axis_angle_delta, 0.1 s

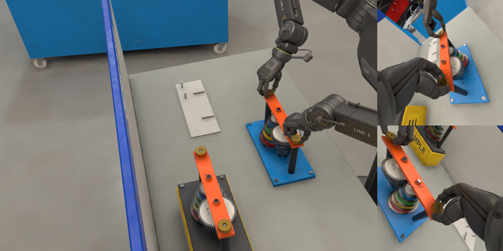R 430 -112 172, 0 0 -100, 92 38 0, 21, tips 11 22 104, 21 57 105, 5 56 105, -9 35 47, -18 35 43. L 430 111 174, 0 1 -100, -40 91 1, 21, tips 17 -23 104, 21 -55 105, 5 -56 105, -8 -35 47, -18 -35 43. Base. Camera 848 862 1047, -10 -71 -70, -97 21 -8

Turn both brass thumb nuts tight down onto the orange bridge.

right position: 0.2 0.1 0.2; rotation: 0.00 0.00 -1.00 14.4; gripper: 0.6; thumb: 0.5 2.9 -1.2; index: -0.2 -1.6 -0.5; middle: 0.0 -1.4 -0.5; ring: 0.0 0.0 0.0; little: 0.0 0.0 0.0
left position: 0.2 0.1 0.0; rotation: -0.05 0.01 -1.00 14.5; gripper: 0.6; thumb: -0.8 -2.6 -1.1; index: -0.2 1.2 -0.4; middle: -0.1 1.4 -0.6; ring: 0.0 -0.1 -0.1; little: 0.0 0.0 0.0
base: 0.0 0.0 0.0
